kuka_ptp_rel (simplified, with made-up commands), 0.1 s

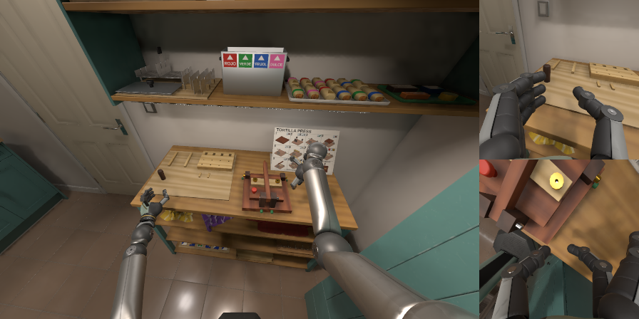R joints 36 3 4 73 19 -105 30, 661 -295 181, 9 8 -99, 61 -80 -1, 27, tips 0 -23 145, 23 102 129, 0 21 147, -23 102 129. L joints 0 2 25 80 -16 3 89, 649 425 133, 98 15 -11, 15 -99 -1, 44, tips 0 32 145, 23 -30 147, 0 -30 147, -23 -29 147. Torso joints 937. Base. Head 0 41. Camera 134 -3 812, 75 0 -66, 0 -100 0

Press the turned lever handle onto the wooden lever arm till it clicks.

R: PTP_REL {A1 -0.09, A2 0.01, A3 -0.02, A4 0.18, A5 0.02, A6 -0.08, A7 0.00}
R: GRIP(26.8)
L: PTP_REL {A1 -0.08, A2 -0.02, A3 0.02, A4 0.11, A5 -0.02, A6 0.00, A7 0.03}
L: GRIP(44.6)
SET_base({forward 23.6, left 10.8, turn_left 0.01})
